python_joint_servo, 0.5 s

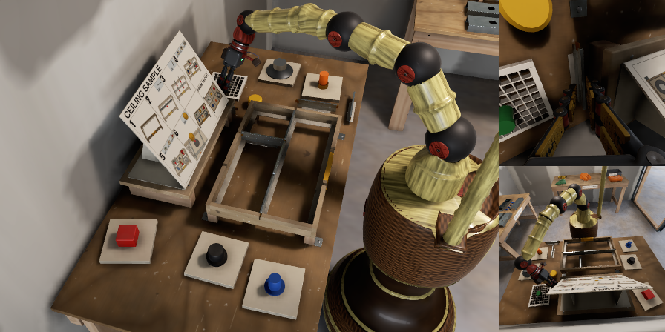R joints 28 41 38 35 34 68 -38, 791 -237 889, 27 45 -85, -1 89 46, 16. Torso joints 159. Base. Camera 281 985 1978, 21 -63 -75, -96 -29 -2
arm.servo_j([0.487, 0.720, 0.659, 0.609, 0.600, 1.188, -0.669])
arm.gripper.move(0.016)
torso.move(0.159)
base.move(0.000, 0.000, 0.000)

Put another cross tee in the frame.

arm.servo_j([0.464, 0.763, 0.667, 0.599, 0.623, 1.146, -0.678])
